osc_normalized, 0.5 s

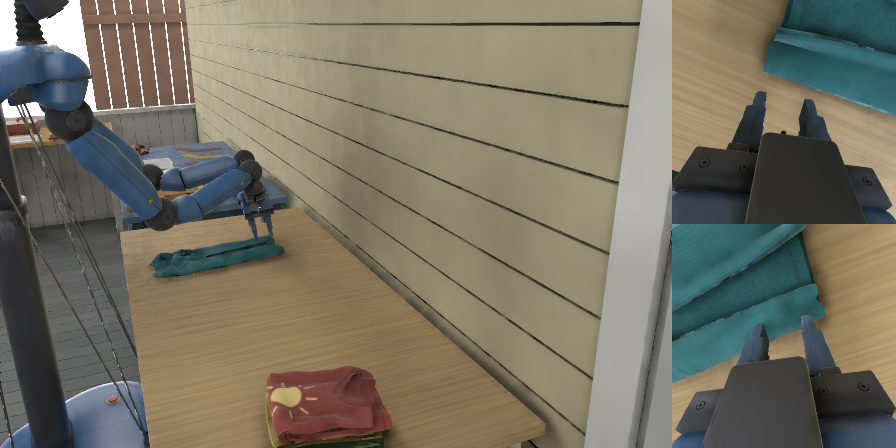R 615 -84 78, 14 6 -99, 97 -23 13, 40. L 651 67 73, 12 -6 -99, -99 -9 -12, 40. Base. Camera -13 -1864 753, 43 84 -33, 89 -46 -3

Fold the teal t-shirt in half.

[0.283, -0.034, -0.105, -0.057, 0.048, 0.305, 0.16, 0.107, -0.092, -0.062, 0.021, 0.024, -0.152, 0.16, 0.000, 0.000, 0.000]
